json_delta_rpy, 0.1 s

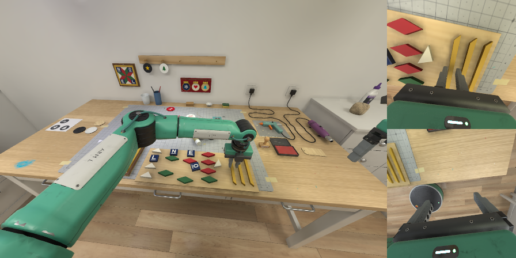R 408 -526 262, 0 0 -100, 0 -100 0, 110. L 534 -179 46, 1 0 -100, -6 -100 0, 21. Base. Camera 141 -2 561, 79 3 -61, 3 -100 0

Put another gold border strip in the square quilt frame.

{"right": {"position": {"x": -0.1, "y": 0.4, "z": 0.2}}, "left": {"position": {"x": -0.1, "y": -0.1, "z": -0.3}}}
